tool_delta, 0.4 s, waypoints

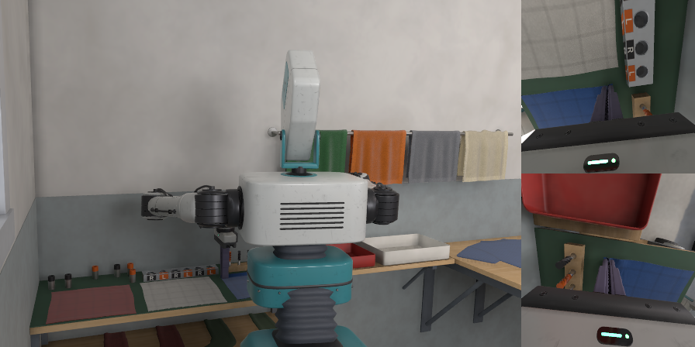R 85 595 1786, 0 100 2, 36 2 -93, 2. L -120 595 1711, 0 100 1, -35 -1 94, 3. Base. Camera 609, 0 13 99, 100 -2 0

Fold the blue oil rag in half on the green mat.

R500504502498500500498 L501496503502501501503 B500500500
